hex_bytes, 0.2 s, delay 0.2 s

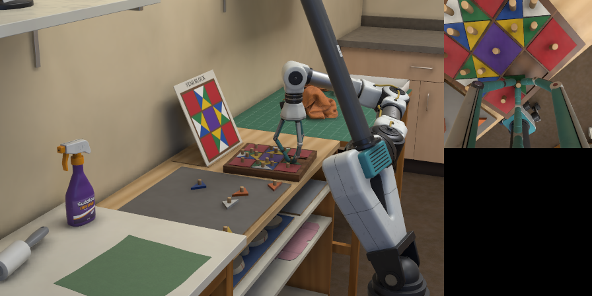R 238 791 2232, 1 100 0, 99 -1 -16, 11, tips 0 -12 199, 11 7 199, -9 5 199. Base. Camera 1590, 0 32 95, 100 0 0

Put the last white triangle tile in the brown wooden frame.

79A7D8721800800800CE88007AE80183181D7FD7B582D801800800800
